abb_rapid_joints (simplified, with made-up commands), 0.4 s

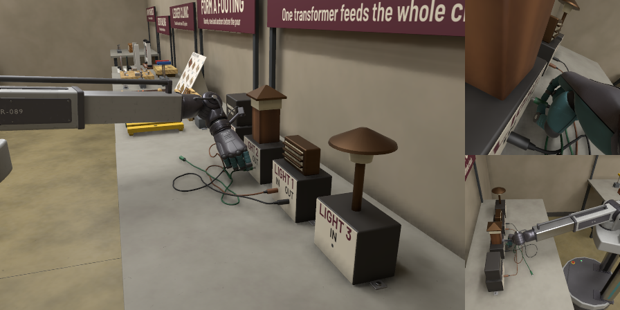R joints -35 84 246 -45 -80 115, 758 330 880, 31 5 -95, 38 -92 7, 0, tips 19 37 104, 20 58 104, 7 32 69, -8 29 63, -17 31 56. Torso joints 639. Base. Camera 827 -756 1309, -10 94 -33, 100 9 -2
MoveAbsJ [-35.1,83.6,245.6,-44.9,-79.7,115.0], v10, fine, tool0;
g_MoveTo 0.0;
Set_thumb [18.8,36.8,103.9];
Set_index [19.9,57.8,104.2];
Set_middle [7.0,32.4,69.4];
Set_ring [-7.8,29.0,63.5];
Set_little [-17.2,31.4,56.0];
Set_torso [638.7];
Set_base [0.0,0.0,0.0];

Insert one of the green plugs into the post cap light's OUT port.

MoveAbsJ [-35.0,83.6,252.7,-44.9,-79.6,115.0], v80, fine, tool0;
Set_thumb [18.3,44.9,98.2];
Set_index [20.9,47.8,98.6];
Set_middle [7.0,32.5,69.9];
Set_ring [-8.1,29.3,62.4];
Set_little [-16.7,31.4,56.6];
Set_base [0.1,0.1,0.0];
